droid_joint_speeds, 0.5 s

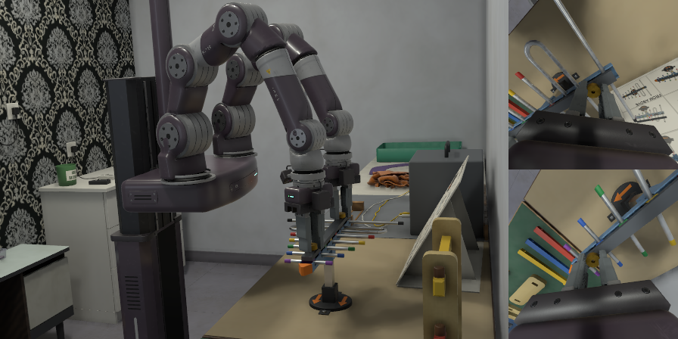R joints 20 14 36 105 -2 24 19, 369 -303 184, 0 -1 -100, 60 80 -1, 24. L joints -32 27 28 94 1 31 -18, 393 -24 182, 1 -1 -100, 76 65 0, 24. Torso joints 750. Base. Camera 596 -1479 535, -27 95 -16, 96 27 -6

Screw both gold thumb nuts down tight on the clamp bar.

[0.00, -0.01, 0.01, -0.01, 0.00, 0.01, 1.85, 1.00, 0.00, 0.00, 0.01, -0.01, -0.01, 0.01, -1.82, 1.00, 0.000, 0.000, 0.000, 0.000]
